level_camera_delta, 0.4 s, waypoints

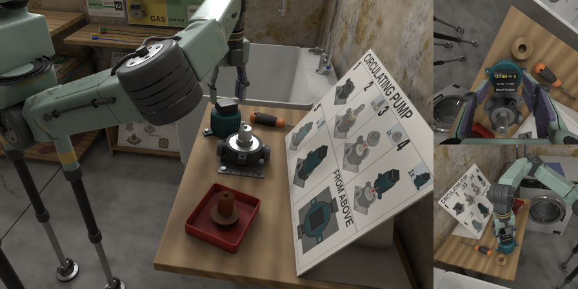R 37 398 757, -1 100 0, 93 1 37, 64. Base. Camera 511, 1 60 80, 100 -2 0

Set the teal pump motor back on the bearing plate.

R500518500500500500500 B500500500
